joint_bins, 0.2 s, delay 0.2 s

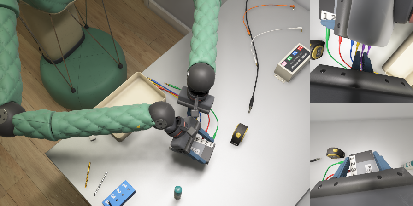R joints 72 45 -69 89 51 -53 -146, 1028 -261 109, 75 19 -64, 25 -97 0, 70. L joints 83 6 -77 67 81 -86 165, 919 -188 99, 6 -20 -98, -96 -27 0, 8. Torso joints 561. Camera 1190 -680 1289, -30 34 -89, 78 63 -3

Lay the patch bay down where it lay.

128 128 128 128 128 128 128 138 128 128 128 128 128 128 128 0 128
